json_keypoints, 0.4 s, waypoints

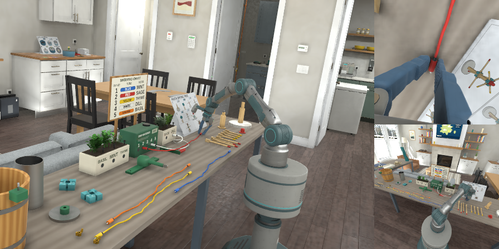R 674 -347 22, 26 3 -96, 94 21 26, 17. Base. Camera -354 2008 743, 42 -87 -25, -88 -46 11
{"arm": {"points": [642.8, -350.9, 137.4, 656.9, -350.7, 16.8, 691.6, -342.9, 26.5]}, "base": [0.0, 0.0, 0.000]}

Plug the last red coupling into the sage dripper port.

{"arm": {"points": [644.4, -350.3, 126.0, 659.1, -350.3, 5.5, 693.8, -342.4, 15.4]}, "base": [0.1, 0.0, 0.000]}
